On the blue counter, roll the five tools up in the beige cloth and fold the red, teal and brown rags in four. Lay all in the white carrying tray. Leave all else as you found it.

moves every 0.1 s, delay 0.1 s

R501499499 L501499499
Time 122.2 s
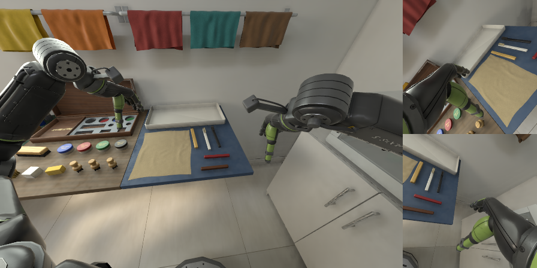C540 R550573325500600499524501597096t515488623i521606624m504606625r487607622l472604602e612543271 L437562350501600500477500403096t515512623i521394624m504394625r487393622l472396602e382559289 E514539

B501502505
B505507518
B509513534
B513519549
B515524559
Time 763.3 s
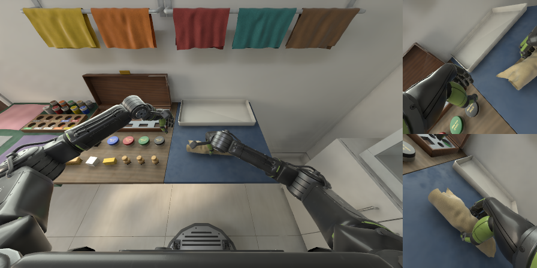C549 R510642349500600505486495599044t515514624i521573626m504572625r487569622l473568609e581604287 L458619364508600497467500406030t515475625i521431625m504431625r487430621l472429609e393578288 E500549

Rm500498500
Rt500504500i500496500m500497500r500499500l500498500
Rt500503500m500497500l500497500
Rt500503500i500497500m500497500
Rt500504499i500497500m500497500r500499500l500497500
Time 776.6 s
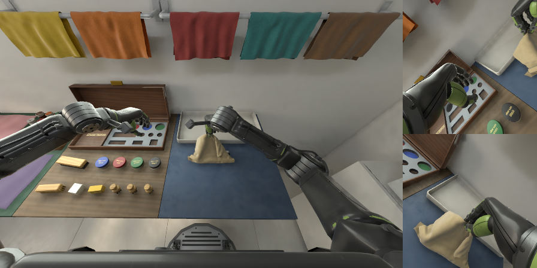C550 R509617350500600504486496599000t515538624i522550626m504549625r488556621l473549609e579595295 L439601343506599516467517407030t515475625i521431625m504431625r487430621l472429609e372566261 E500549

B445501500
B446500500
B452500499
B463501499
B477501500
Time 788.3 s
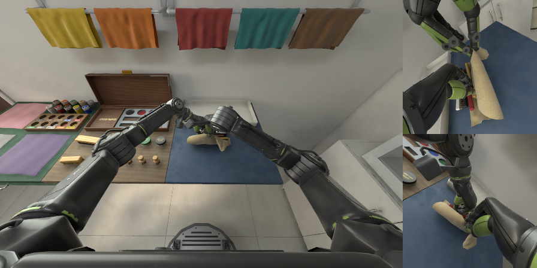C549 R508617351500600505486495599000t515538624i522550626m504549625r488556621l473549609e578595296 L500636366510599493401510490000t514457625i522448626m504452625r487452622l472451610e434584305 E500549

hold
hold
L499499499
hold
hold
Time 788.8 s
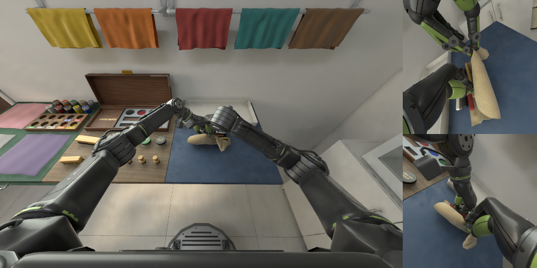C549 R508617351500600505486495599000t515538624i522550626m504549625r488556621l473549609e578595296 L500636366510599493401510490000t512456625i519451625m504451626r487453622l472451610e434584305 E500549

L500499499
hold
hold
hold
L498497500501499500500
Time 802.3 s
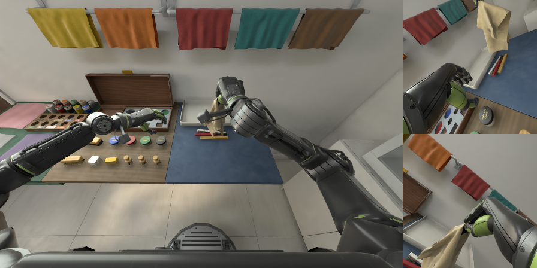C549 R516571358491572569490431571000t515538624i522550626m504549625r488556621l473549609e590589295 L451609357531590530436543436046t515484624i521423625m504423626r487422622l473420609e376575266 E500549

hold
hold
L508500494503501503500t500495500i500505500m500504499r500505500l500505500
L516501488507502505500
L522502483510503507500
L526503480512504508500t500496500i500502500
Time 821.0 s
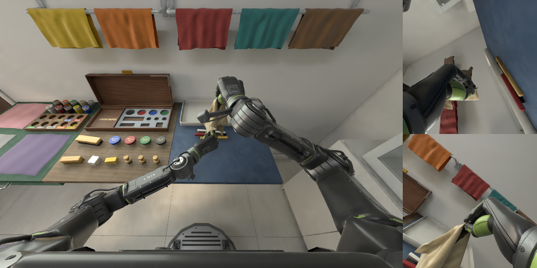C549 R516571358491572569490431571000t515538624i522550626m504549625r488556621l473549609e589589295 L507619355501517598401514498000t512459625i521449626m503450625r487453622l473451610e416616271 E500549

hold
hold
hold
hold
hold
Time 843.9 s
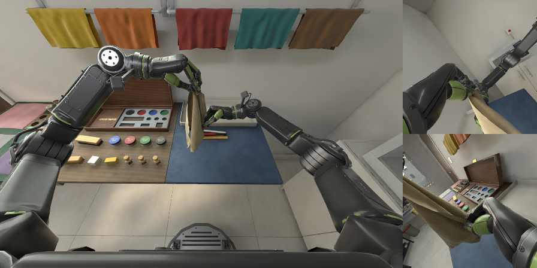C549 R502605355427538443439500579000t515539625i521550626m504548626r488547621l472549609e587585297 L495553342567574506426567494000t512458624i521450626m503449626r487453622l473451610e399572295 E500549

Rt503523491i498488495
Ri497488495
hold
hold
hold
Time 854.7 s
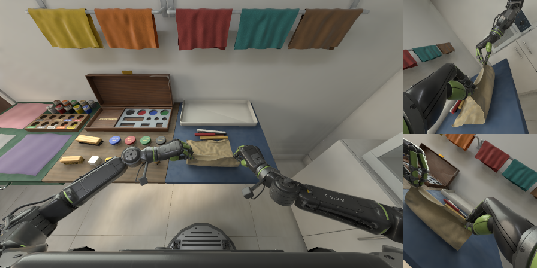C549 R537626326475582552475443578000t514540625i520550625m504546625r488547621l472549609e624585252 L486625326564574520429567478000t512458624i521450626m503449626r487453622l473451610e389603258 E500549

R500517479 L500516479e497502484
R500517479 L499516479e498504483
R500517480 L499515480e499505483
R500516482 L499515481e500505484
R500514483 L499514483e500504485
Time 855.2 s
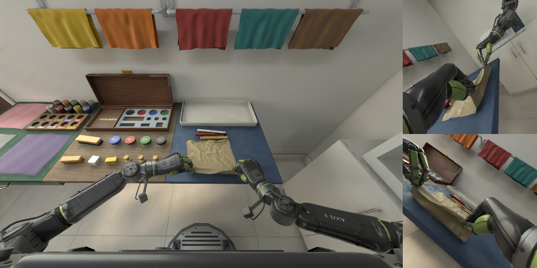C549 R537635315475582552475443578000t514540625i520550625m504546625r488547621l472549609e624588246 L486634316564574520429567478000t512458624i521450626m503449626r487453622l473451610e388605249 E500549

R500513484 L500513484
R500512485 L500511485
R500511487 L500510486
R500510489 L499509488
R500508490 L499508490
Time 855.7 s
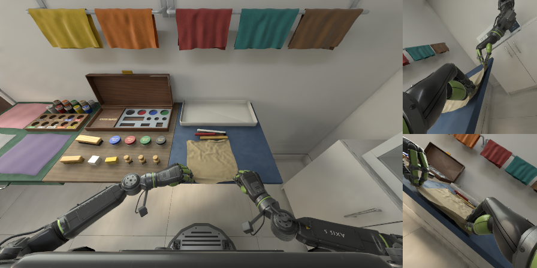C549 R537642307475582552475443578000t514540625i520550625m504546625r488547621l472549609e623590242 L487641308564574520429567478000t512458624i521450626m503449626r487453622l473451610e388608241 E500549

R500506492 L500506493
R500503496500500500500 L500503496
hold
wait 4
R500499501 L499500501
hold
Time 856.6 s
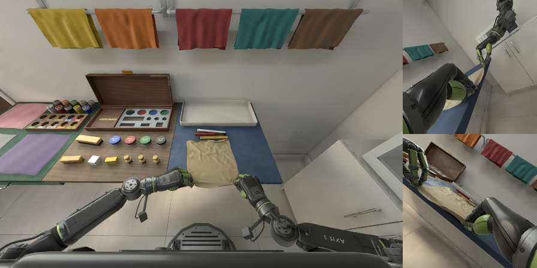C549 R537645305475582552475443578000t514540625i520550625m504546625r488547621l472549609e623591240 L487643305564574520429567478000t512458624i521450626m503449626r487453622l473451610e389608238 E500549

hold
R501500500
hold
hold
R500500501 L500500502
R500501502 L500501503
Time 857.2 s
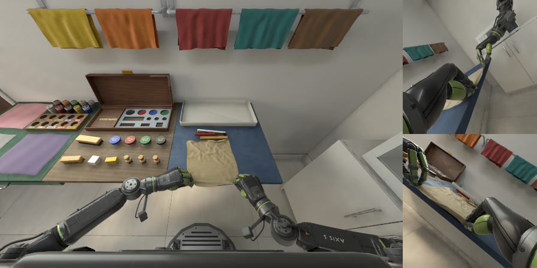C549 R537645305475582552475443578000t514540625i520550625m504546625r488547621l472549609e623591240 L486644305564574520429567478000t512458624i521450626m503449626r487453622l473451610e389609238 E500549

R500501503 L499502503
R500500503m501495497r500501500 L499502502
Rt503514494i500496498m500502499r499506501l499505501 Lt505487495i500504498m501500498r500495500l498495500
Rt502497498i501509501m500514501r500511501l499514501 Lt504505499i500490501m501490499r500487500l497486501
Rt501486499i501517501m500519500r499519501l500521501 Lt503517500i500482501m501487499r500479500l499480500
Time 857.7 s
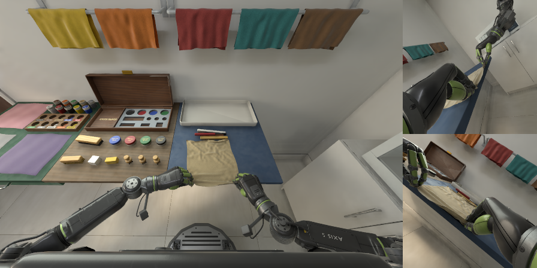C549 R537645306475582552475443578000t514540625i520550625m504547625r487548621l472550609e623591241 L486645307564574520429567478000t512458624i521449626m503448626r487452622l473450610e390609239 E500549

Rt502484500i500520501r500514500l501515499 Lt503519500i500481500m501486500r500483500
Ri500515499m500511500r501508499l501506499 L500499500i500486499m500490501r500491499
Rt500495500i500506498r501506499l501504499 Lt500505500i500495498r500496500l501496499
Ri500501499r500504500 Li500499499
Lr500499500
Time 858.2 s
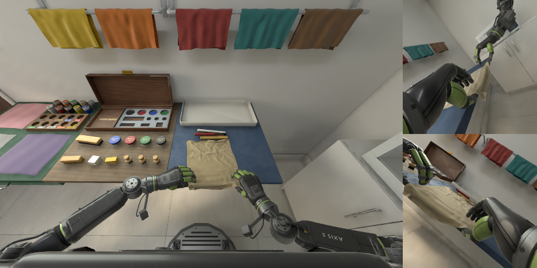C549 R537645306475582552475443578030t515524624i521569626m504569625r488567621l472569609e623591241 L486644307564574520429567478031t515476624i521430626m504431625r487431621l472430609e390609239 E500549

Ll500499500
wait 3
R499500499 L499500499
hold
R500499499 L499499499
R500498499 L499499499
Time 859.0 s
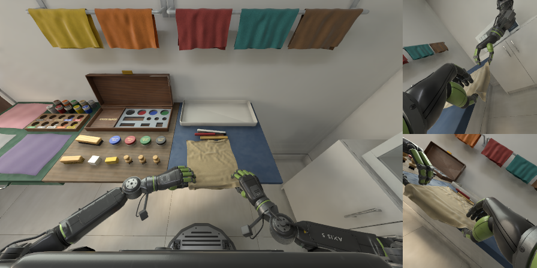C549 R537645306475582552475443578030t515524624i521569625m504570625r487570622l473572609e623592241 L486645306564574520429567478031t515476624i521431625m504431626r487430621l472428609e390609239 E500549

R500499498 L498499499
R500499498
R501499496 L495499499
R501498492 L491498498500500501500
R502498489 L487497497499500502500
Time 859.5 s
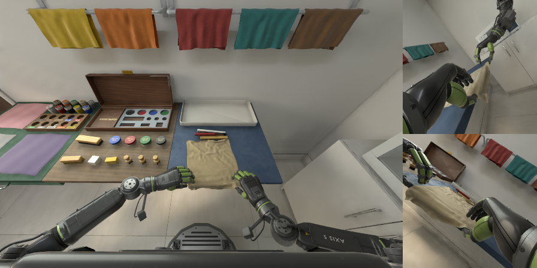C549 R537645304475582552475443578030t515524624i521569625m504570625r487570622l473572609e623591240 L484644306564574520429567478031t515476624i521431625m504431626r487430621l472428609e389609238 E500549

R503497487 L485496497499500503500
R503497489 L484495497499500504500
R502496492t500495500i500505500m500505500r500505500l500505500 L486494498499500504500e485482504
R501494499499501500500 L490494502498500506500e486481511
R500492506497502499500 L493492505498500507500e487480516
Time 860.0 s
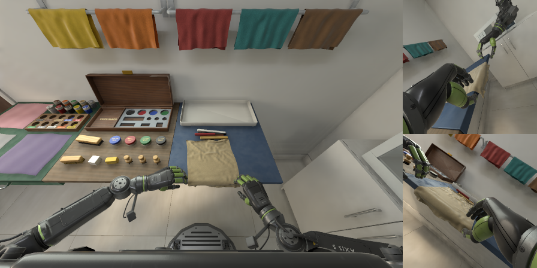C549 R538643299475582552475443578035t515522624i521572625m504572625r487572622l473575609e625588238 L477642305558579519425561476031t515476624i521431625m504431626r487430621l472428609e383602238 E500549

R500489514495503498500 L495489508497499509500e487477522
R499487518493504497500 L496488512497498511500e487474527
R498485522492504497500 L496486515496497512500e491475529
R499485524491505496500 L497485515496497512500e495481526
R499486524491505496500 L498485515496497512500
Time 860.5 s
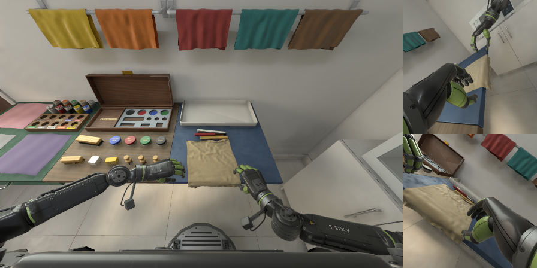C549 R538638308482588543478454586040t515519624i521574625m504574625r487575622l472577609e624588243 L474637310541590515415544471031t515476624i521431625m504431626r487430621l472428609e376590250 E500549

R497487523492504497500t500495500i500505500m500505500r500505500l500505500 L497485516496496511500
R496488523493504497500 L496486515496495509500
R494490524493505497500 L497488512496495507500
R490490525493505497500e482510533 L497489511497494504500
R487490526493504497500e479508536 L496490510497493502500
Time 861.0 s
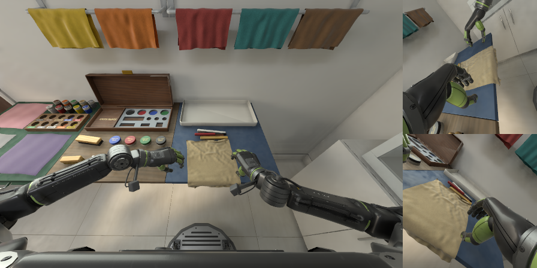C549 R536632321491595531484468593050t515515624i521579625m504579625r487579622l472581609e619593256 L471630318524597511412526461031t515476624i521431625m504431626r487430621l472428609e377586259 E500549

R485490528494504498500 L495491508497492502500
R483490528494505498500 L495491508498491503500
R482491528494504498500 L496491508498489503500
R482492528494504498500 L496490508498488502500
R484494529495504498500 L496490507498487502500
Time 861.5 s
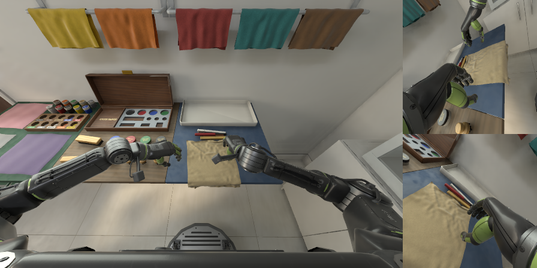C549 R528628336497598519490481598050t515515624i521579625m504579625r487579622l472582609e605597275 L468626323518598509419520444031t515476624i521431625m504431626r487430621l472428609e378586261 E500549

R486496528495503499500t500499500i500501500m500501500r500501500l500501500 L496491507499487502500
R488498528495503499500e478495523 L496492507499487503500
R489500529496502500500l500501500 L496492506498487503500
R489502532496502500500 L497492506499487502500
R490503533496503500500 L498493506499488502500
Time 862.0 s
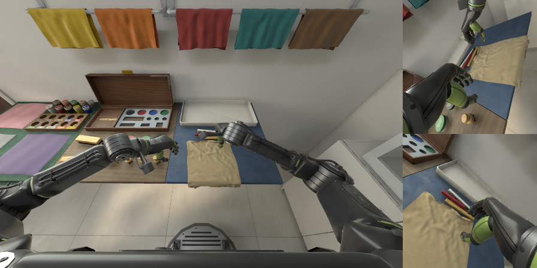C549 R521627352500600510495490599051t515514624i521580625m504580625r487580622l472583609e591596289 L466622327511599510435515426031t515476624i521431625m504431626r487430621l472428609e380588263 E500549

R490503533497502500500 L498494505499490502500
R491505531497502500500 L498495504499491502500
R492505528497502500500 L498496503499492502500
R492504525498502500500 L499496502500494502500
R494503521498501500500 L500497500500497501500
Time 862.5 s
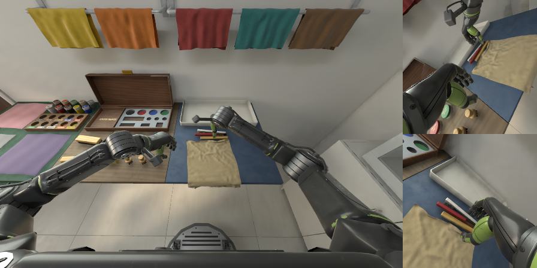C549 R515630369500600502499498600051t515514624i521580625m504580625r487580622l472583609e578594297 L464620329506599509449511415031t515476624i521431625m504431626r487430621l472428609e383590266 E500549

R496502515 L501498499
R499501507
R500499502500501501500
hold
hold
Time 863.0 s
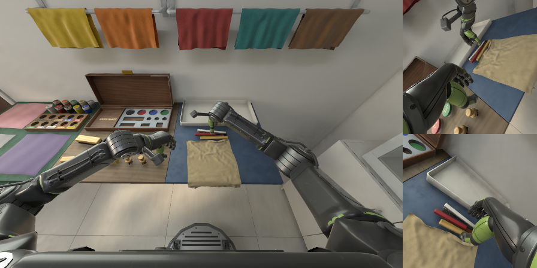C549 R513632375500600500501500600051t515514624i521580625m504580625r487580622l472583609e571592300 L464619330506599509450511414031t515476624i521431625m504431626r487430621l472428609e384590267 E500549

hold
hold
R502499498 L501499498
L502499498
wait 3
R493502499e495498503
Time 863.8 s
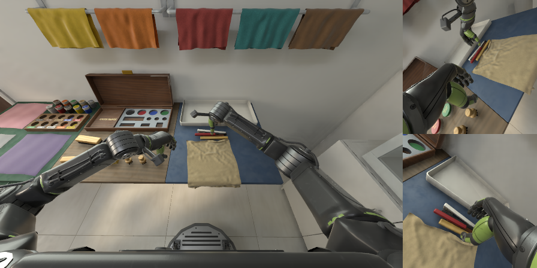C549 R514632375500600500501500600051t515514624i521580625m504580625r487580622l472583609e572592300 L464619329506599509450511414031t515476624i521431625m504431626r487430621l472428609e384591267 E500549

R484505498
R478507498
R476509498
R479510497
R485510498
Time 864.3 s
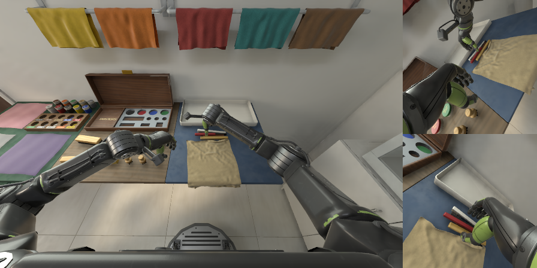C549 R505635374500600499501501600051t515514624i521580625m504580625r487580622l472583609e565592301 L464619329506599509450511414031t515476624i521431625m504431626r487430621l472428609e384591267 E500549

R493510498
R498511498
R500511499
R500511499
R500508499
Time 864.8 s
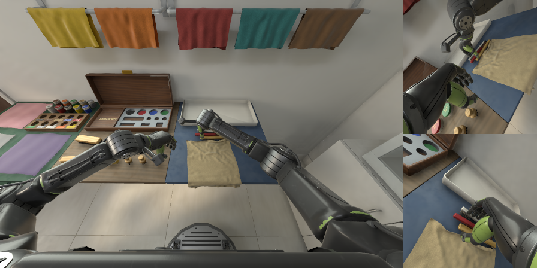C549 R500641374500600500501500600051t515514624i521580625m504580625r487580622l472583609e560594300 L464619329506599509450511414031t515476624i521431625m504431626r487430621l472428609e384591267 E500549

R501505499
R501502500
R502501501
R501501504m501501500
R501499506
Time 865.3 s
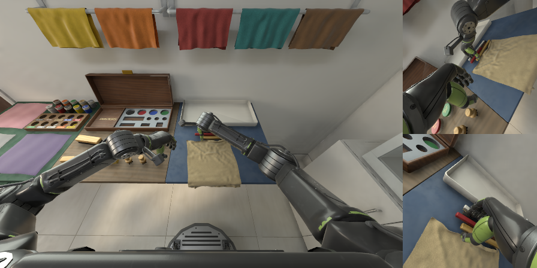C549 R500644374500600500501500600051t515514624i521580625m504580625r487580622l472583609e560595300 L464619329506599509450511414031t515476624i521431625m504431626r487430621l472428609e384591267 E500549

R501498507
R501498507
R501499507
R502499508
R502499507m499500500
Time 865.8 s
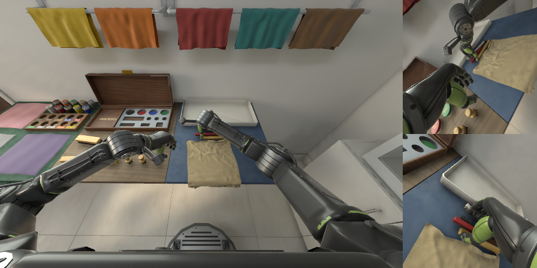C549 R500644378500600500501500600051t515514624i521580625m505580625r487580622l472583609e557594301 L464619329506599509450511414031t515476624i521431625m504431626r487430621l472428609e384591267 E500549

R502499506
R501499504
R501498502m500501501
R503496500
R504494498
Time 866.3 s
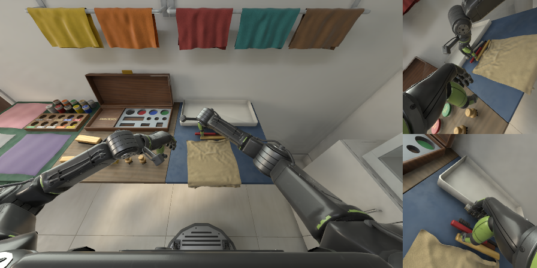C549 R501644382500600500501500600051t515514624i521580625m504580625r487580622l472583609e555592302 L464619329506599509450511414031t515476624i521431625m504431626r487430621l472428609e384591267 E500549

R506491497
R508490495
R509491494
R510493494e512498500
R512496493
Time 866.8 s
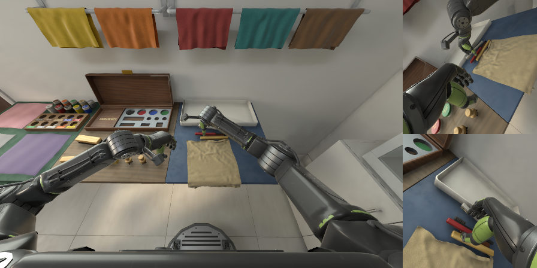C549 R504640380500600500501500600052t515514624i521580625m504581626r487580622l472583609e559592302 L464619329506599509450511414031t515476624i521431625m504431626r487430621l472428609e384591267 E500549

R514498491
R514500491
R512500492
R507500494
hold
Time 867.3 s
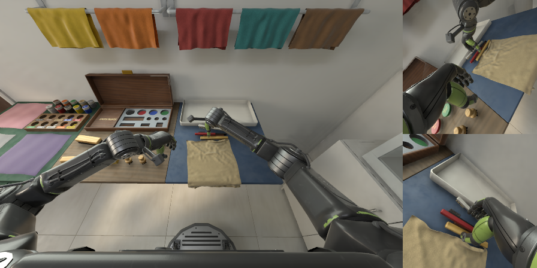C549 R510640376500600500501500600052t515514624i521580625m504581626r487580622l472583609e567594300 L464619329506599509450511414031t515476624i521431625m504431626r487430621l472428609e384591267 E500549

R501499499
hold
hold
R501501499
R501503500
R501506499
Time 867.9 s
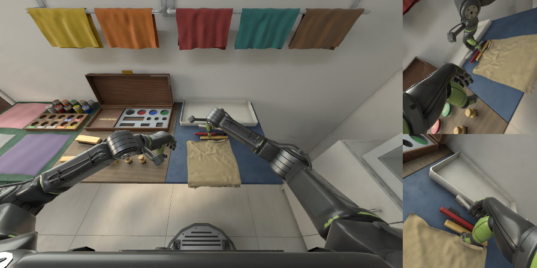C549 R511640376500600500501500600052t515514624i521580625m504581626r487580622l472583609e568594300 L464619329506599509450511414031t515476624i521431625m504431626r487430621l472428609e384591267 E500549

R501507499
R500507499
R500507499
R501507499
R501506500
